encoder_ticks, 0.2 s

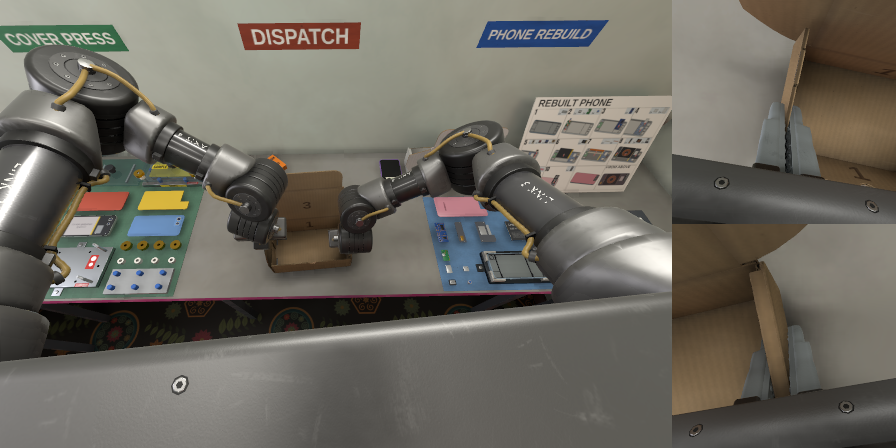R joints 69 7 -118 97 -59 -52 -3, 473 -72 22, 47 1 -88, 0 -100 -1, 9. L joints 90 7 -124 119 -75 -33 23, 445 145 130, 36 12 -93, 1 -99 -13, 2. Torso joints 852. Base. Head -6 60. Camera 115 -6 731, 50 -5 -87, -10 -100 0
2838,2133,702,3151,1373,1461,2017,9,3067,2130,632,3402,1198,1668,2312,2,852,0,0,2048,1984,2732

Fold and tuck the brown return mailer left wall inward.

2825,2120,692,3133,1373,1430,2026,8,3060,2175,624,3415,1222,1637,2274,40,852,0,0,2048,1984,2732
